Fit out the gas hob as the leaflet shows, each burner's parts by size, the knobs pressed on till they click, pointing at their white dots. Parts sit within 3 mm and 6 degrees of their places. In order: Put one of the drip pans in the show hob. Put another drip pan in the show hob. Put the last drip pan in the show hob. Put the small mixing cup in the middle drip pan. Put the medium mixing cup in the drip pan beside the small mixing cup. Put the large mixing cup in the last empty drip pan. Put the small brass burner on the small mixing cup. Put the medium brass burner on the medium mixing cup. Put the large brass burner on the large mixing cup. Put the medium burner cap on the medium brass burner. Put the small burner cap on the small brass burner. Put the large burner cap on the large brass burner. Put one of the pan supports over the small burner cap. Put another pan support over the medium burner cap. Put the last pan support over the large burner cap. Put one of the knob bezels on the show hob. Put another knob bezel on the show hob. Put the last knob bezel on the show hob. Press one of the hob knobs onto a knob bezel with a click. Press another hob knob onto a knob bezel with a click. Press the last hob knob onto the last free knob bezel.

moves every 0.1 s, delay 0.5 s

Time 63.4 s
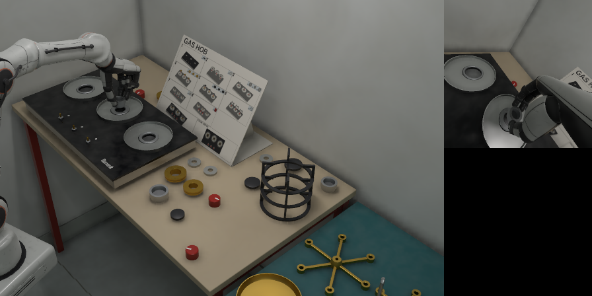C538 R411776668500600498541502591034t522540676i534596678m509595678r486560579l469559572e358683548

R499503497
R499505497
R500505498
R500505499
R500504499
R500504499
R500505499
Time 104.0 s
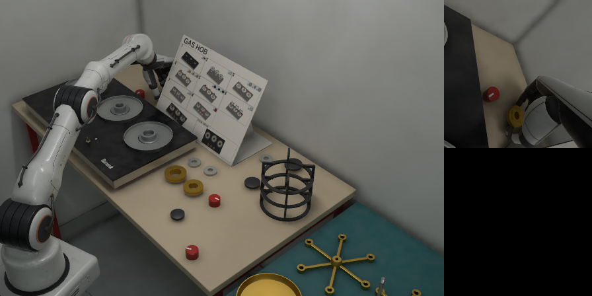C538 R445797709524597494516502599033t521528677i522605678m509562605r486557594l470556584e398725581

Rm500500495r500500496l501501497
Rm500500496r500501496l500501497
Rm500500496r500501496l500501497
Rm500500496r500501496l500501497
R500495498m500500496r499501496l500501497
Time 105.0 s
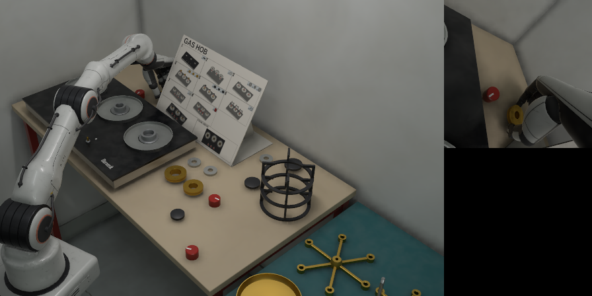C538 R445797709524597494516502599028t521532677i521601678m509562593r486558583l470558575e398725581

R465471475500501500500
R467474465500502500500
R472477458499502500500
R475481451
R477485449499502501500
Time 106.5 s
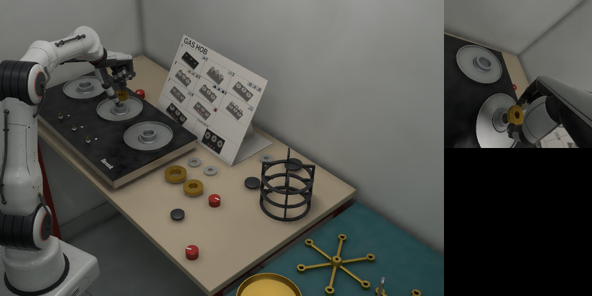C538 R411773669524597494521500598029t521533676i521602678m509564589r486560580l469559573e379683540

hold
hold
hold
hold
hold
hold
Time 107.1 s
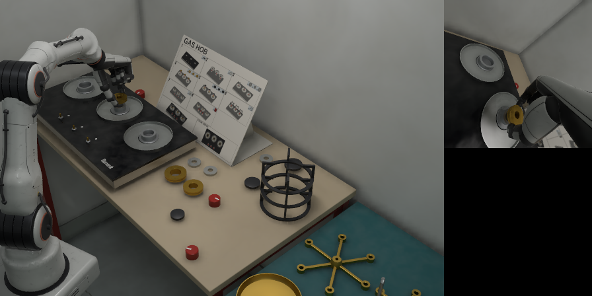C538 R410774668524597493522502598029t521533676i521602678m509564589r486560580l469559573e379683540

hold
R500500499
R500503499500500501500t499508498i502490498r499501499
R500504499499500502500
R500504499
R500504498
R500505498
R500504499
R500504499
R500504498
R500503498t500505499i500496499
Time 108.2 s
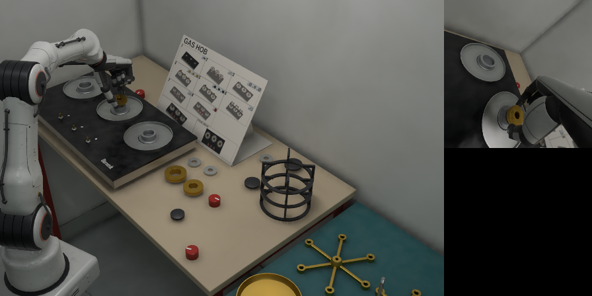C538 R410776669522597492522503597029t520532676i522601678m509564589r485561580l469559573e379684542

R500501499t500499500i500499500
Ri500501500
Rt500499500i500502500
Rt500498500i500502500
Ri500502500
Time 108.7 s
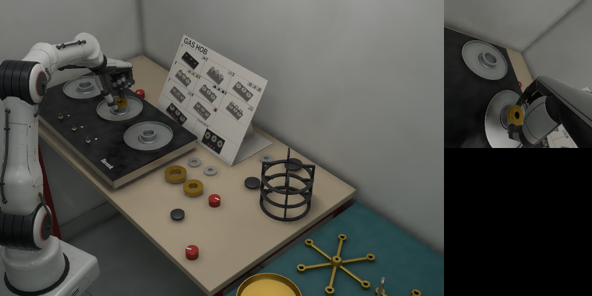C538 R410779668522597492522503597029t520532676i522601678m509564589r485561580l469559573e379684542

Rt500498500
Rt501498500i500502500m500498507r500497504l500500503
Rm500497510r501497509l499499505
Rm500498511r501498506l501496506
Rm500500508r500499503l501497507
Ri500501500m500501506r500500503l501500504
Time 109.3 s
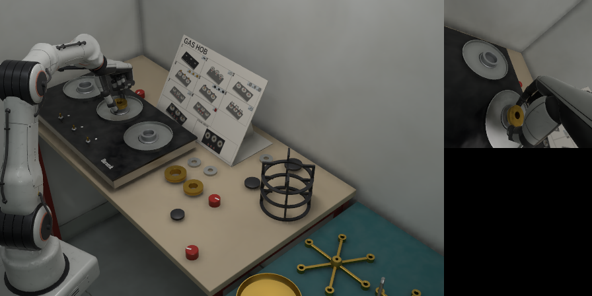C538 R410780668522597492522503598034t520529676i522604678m509564589r485561580l469559573e379684542

Rl500501504
R501496499r500500503l501500502
R501490499m500500501r500500503
R500484498r500500503l501499501
R500481498r500500503
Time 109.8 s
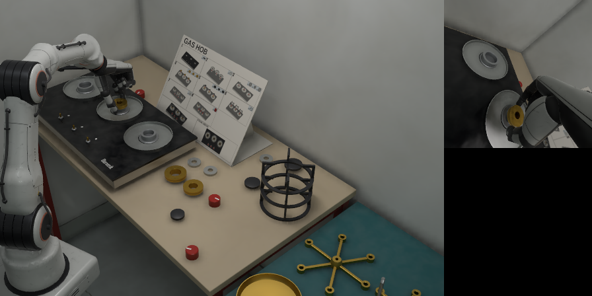C538 R410780668522597492522503597035t521527676i522606678m509561602r486557587l469556581e379684542

R500483499
R500488499l500500501
R500492499
hold
hold
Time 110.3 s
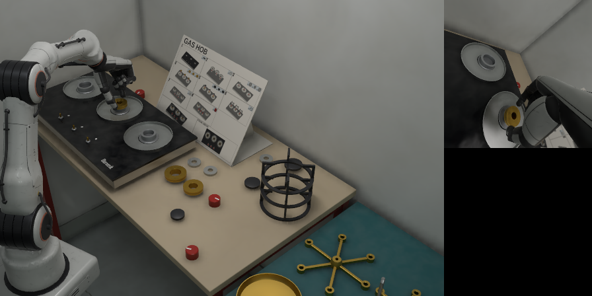C538 R410775668522597492522503597035t521527676i522606678m509562605r486557592l470556584e379683541

hold
hold
hold
Rt500495502i500506502m500500506
Rt500482503i503519503m498507532
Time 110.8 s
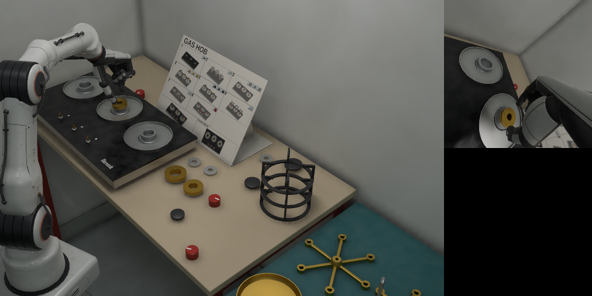C538 R410771669522597492522503598035t521527676i522606678m509562605r486557594l470556585e379683540

Rt501473502i506533501m498540562
Rt501466497i507532497m499571561
Rt500475496i506518497m502569535
Ri506508498m502548509
Rt500495499m501522500
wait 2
Rm500501500
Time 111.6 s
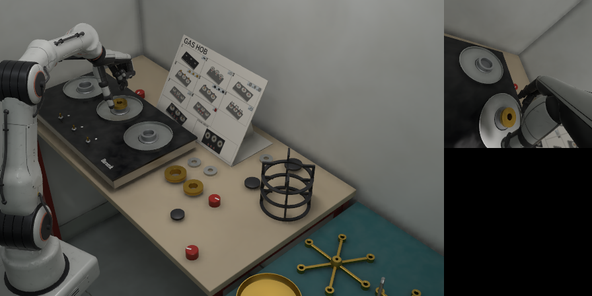C538 R410771668522597492522503597100t522499678i528641679m507600669r486557594l470556585e379683540

R501499497t500503501i500497501m500497500
R506498491501501501500t500508501i500491500m500491500
R512497483501503501500t500511501i500488500m500488500
R520497474501504502500t500512500i500491499m500488500
R525499467500505503500t500512500i500490500m500488500
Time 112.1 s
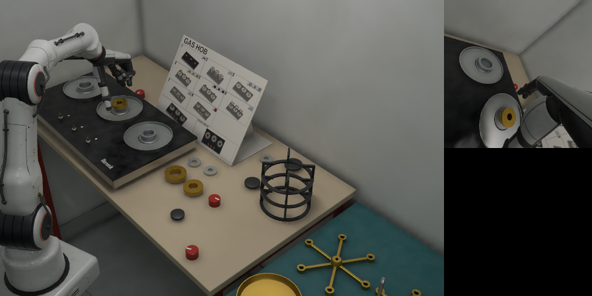C538 R410771669522597492522503597136t521484675i533647677m509649678r486557594l470556585e379683540

R530500460500507503500t500512500i500487500m500488500
R534501456501508503500t500513500i500488500m500488500
R535502453501508503500t500512500i500488500m500488500
R535503453501508503500t500511500i500489500m500488500
R535503454500509503500t500509500i500495500m501495500
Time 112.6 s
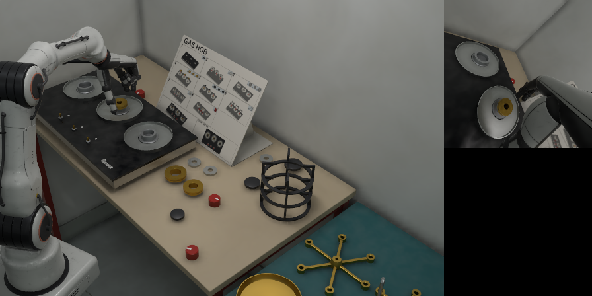C538 R416771660520598492526502596115t522498677i533634678m508634678r486557594l470556585e380681535

R535504453500509502500t500503500i500497500m501496500
R534504454500508502500t500498500i501500500m501500500
R535504453501508503500t500501500i500497500m500497500r500500499l500500499
R536503454501508502500i500499500m500499500r499500500l501500500
R536504453500508502500t500503500i500499500m499498500l501500500
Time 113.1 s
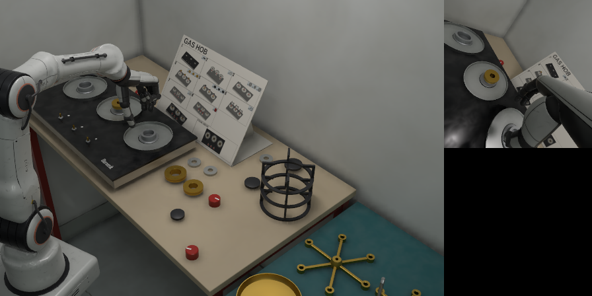C538 R434772636512599493540502592076t522517677i533614678m508615678r486557594l470556585e380677519

R535505453500508502500m499500500
R534507454501508502500
R533509456501508502500
R532513459501508502500
R528516463500507501500
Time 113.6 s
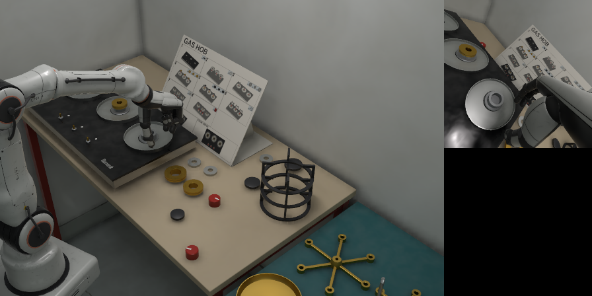C538 R453775611506600495554501584071t522520677i533612678m509612678r486557594l470556585e376675507

R523517470500505500500
R517516478500503500500
R511515486499502500500
R506513492499502500500
R502508496
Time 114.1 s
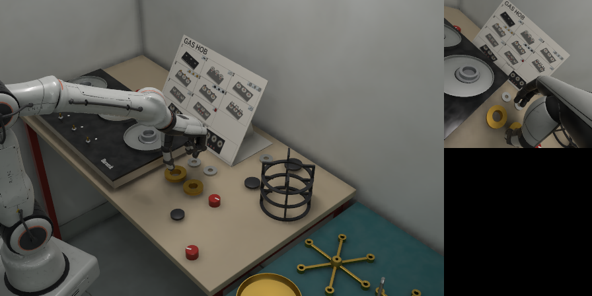C538 R470780587500600498566502575070t522521677i534612678m508612678r485557594l470556585e374675505

R500504498
R500502500
R500501500
hold
hold
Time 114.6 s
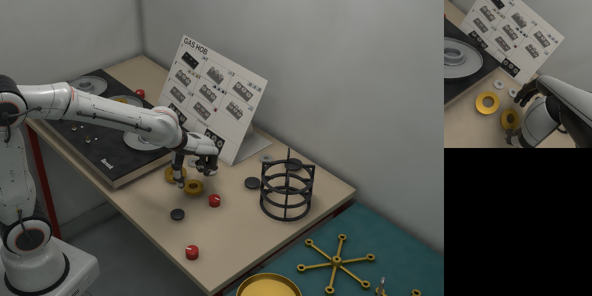C538 R477788578498600499570502572070t522521677i534612678m508612678r485557594l470556585e379675507

hold
hold
R499500501
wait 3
R499504500
R499509500
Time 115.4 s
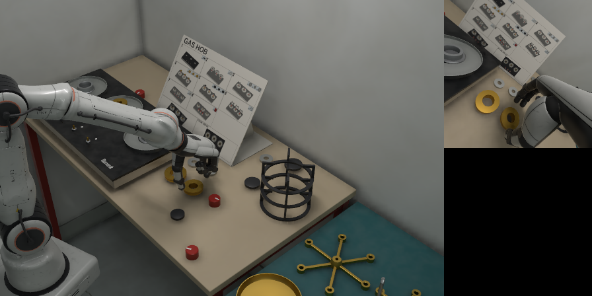C538 R477789578499600498570502572070t522521677i534612678m508612678r485557594l470556585e379675507

R499512499
R500513499
R500511500
R500509500
R500505500
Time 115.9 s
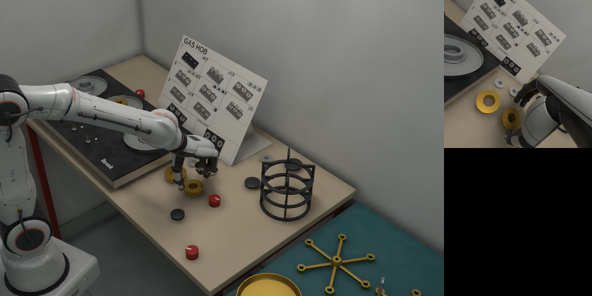C538 R477791578499600498570502572070t522521677i534612678m508612678r485557594l470556585e379675507

R499503500
hold
R500500499
hold
Rt500505500i500494500m501494500
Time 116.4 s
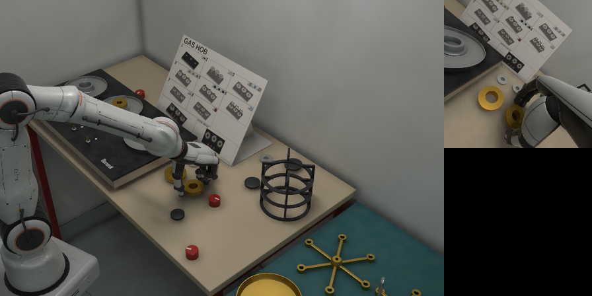C538 R477797578498600498570502572070t522521677i534612678m508612678r485557594l470556585e383676509

Rt500511500i500489500m501489500
Rt500501500i500499500m500499500
Rt500504500i500500499m500500499r500500498l500500499
Rt500506499i499499499m500499499r500500496l500500496
Rt500511498i499494499m500494499r500500496l501500496
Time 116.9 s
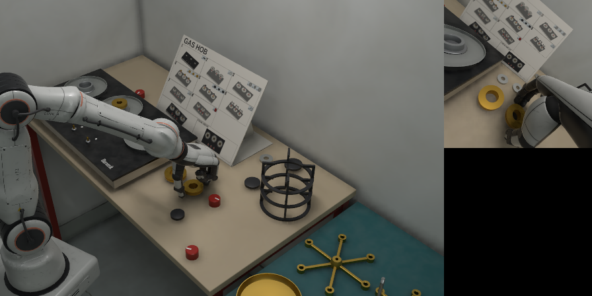C538 R477797578499600498570502572070t522521677i534612678m508612678r485557594l470556585e383676509

Rr500500496l501501496
Ri500495500r500501496l501501496
Rr500501496
Rr500501496l501501497
Rt501508499r500501496l500501497
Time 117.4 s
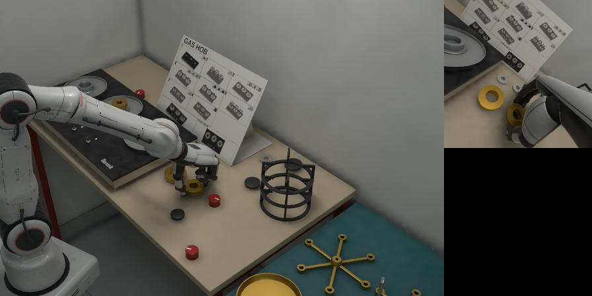C538 R477797578499600498570502572056t522528676i533606677m509606677r486557591l469556582e383676509

hold
Rr500501496l500501497
R499496500
R499489500
R498481502r499502499l500501499
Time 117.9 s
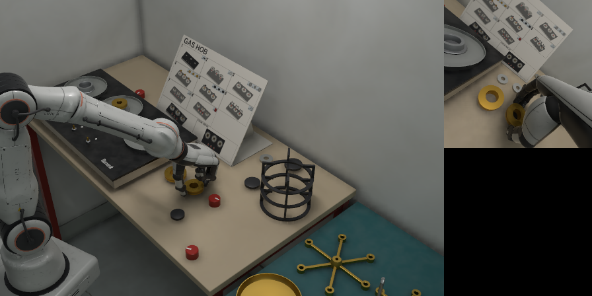C538 R477797578499600498570502572055t521529676i534605678m509606678r486558585l470557577e383676509

R495474506
R490470513500499500500
R483467521500498500500
R476469529500498500500
R471473536500497500500
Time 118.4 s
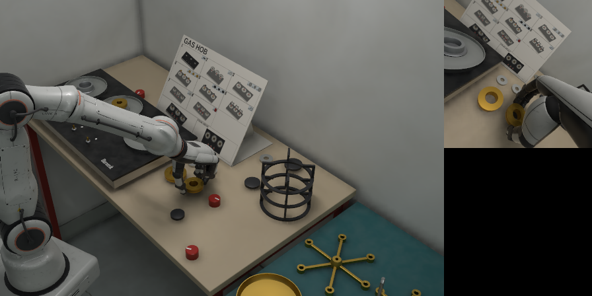C538 R477794578499600498570502572055t522529676i534605678m509605678r486559580l469559573e382676509

R467479541500497501500
R466485544500497501500
R466491545500497501500
R466495543501497501500
R468497540501497501500
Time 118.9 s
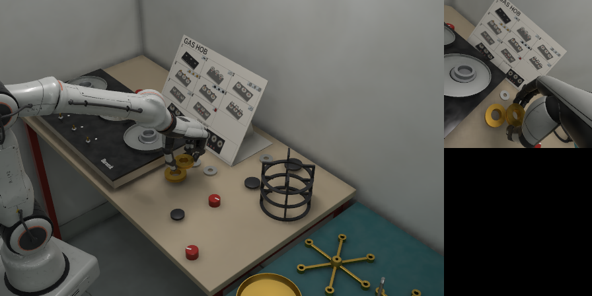C538 R468779589500600498568501573055t522529676i534605678m509605678r485560580l469560573e374675504

R472499535501497500500
R478501528
R483501521501498501500
R489502514
R493503508
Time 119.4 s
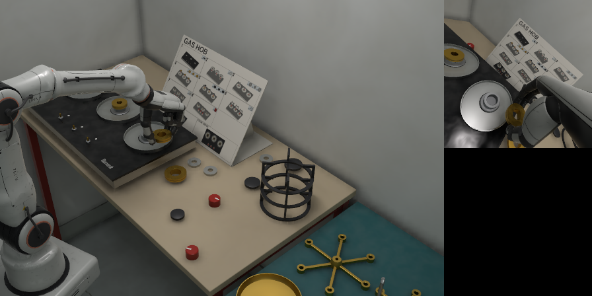C538 R450773613500600497564502577055t522529676i534605678m509605678r485560580l469560573e375675506

R496502504
R498501501
R500500500
R500499499501500500500
hold
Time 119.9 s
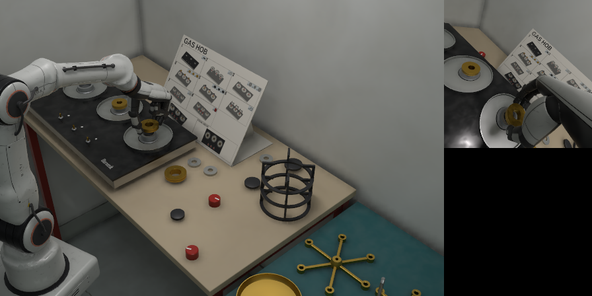C538 R440774626500600497561502579055t522529676i534605678m509605678r485560580l469560573e378676512

R500499499
hold
hold
hold
hold
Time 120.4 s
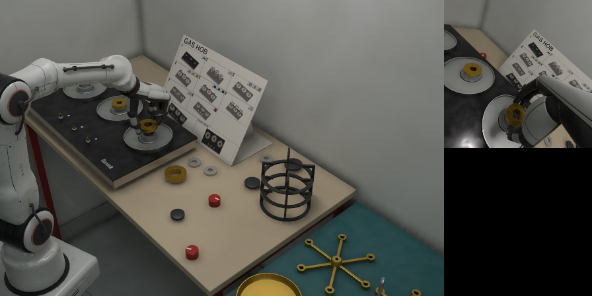C538 R439774627500600498561502579055t522529676i534605678m509605678r485560580l469560573e378676512

R501499498
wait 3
R499500499
R498502499
R498504499
R499505500
